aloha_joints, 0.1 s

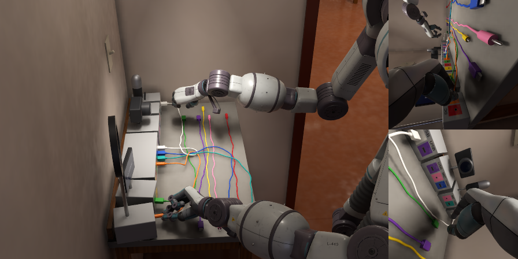R joints 22 12 -12 95 -21 -60 -8, 745 -304 79, 26 -60 -76, 96 25 13, 8, tips 21 38 153, 24 78 155, 9 54 93. L joints 21 53 -43 100 18 -7 -32, 664 283 42, 83 14 -54, -23 97 -11, 0, tips 22 -48 153, 25 -67 155, 9 -56 79. Torso joints 564. Base. Camera 327 1274 1084, 19 -80 -57, -98 -21 -4
[0.372, 0.932, -0.758, 1.740, 0.322, -0.122, -0.561, 0.00, 0.022, -0.048, 0.153, 0.025, -0.067, 0.155, 0.009, -0.056, 0.079, 0.391, 0.215, -0.210, 1.662, -0.359, -1.041, -0.133, 0.07, 0.021, 0.038, 0.153, 0.024, 0.078, 0.155, 0.009, 0.054, 0.093, 0.564, 0.000, 0.000, 0.000]

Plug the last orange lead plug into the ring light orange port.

[0.418, 0.929, -0.798, 1.698, 0.336, -0.097, -0.565, 0.00, 0.026, -0.082, 0.138, 0.032, -0.033, 0.138, 0.009, -0.055, 0.079, 0.395, 0.212, -0.212, 1.649, -0.360, -1.038, -0.132, 0.07, 0.021, 0.038, 0.153, 0.024, 0.078, 0.155, 0.009, 0.054, 0.093, 0.564, 0.000, 0.000, 0.000]
